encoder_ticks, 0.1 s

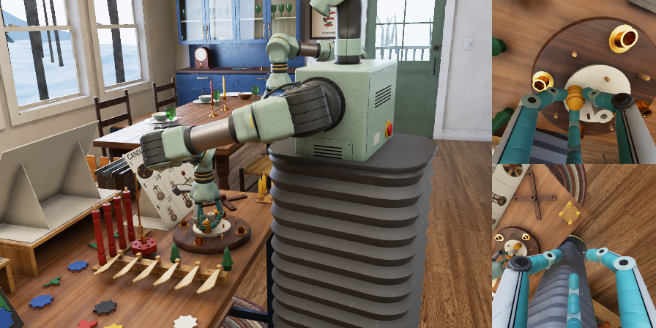R joints 114 69 -99 120 -117 120 -15, 389 -352 356, 0 0 -100, -90 -43 0, 44, tips 0 -30 146, 26 15 147, -26 15 147. L joints 74 17 -103 94 -133 88 25, 458 39 64, 1 0 -100, 86 -51 0, 25, tips 0 23 146, 16 -10 146, -17 -9 146. Torso joints 486. Base. Camera -333 1087 672, 49 -82 -30, -86 -51 -3
3344,2830,920,3409,718,3413,1875,44,0,-30,146,26,15,147,-26,15,147,2893,2244,874,3119,532,3047,2328,25,0,23,146,16,-10,146,-17,-9,146,486,0,0,2048

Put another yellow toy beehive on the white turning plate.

3344,2830,920,3409,718,3413,1875,44,0,-30,146,26,15,146,-26,15,147,2892,2244,874,3119,532,3046,2329,10,0,20,145,12,-8,144,-12,-7,144,486,0,0,2048
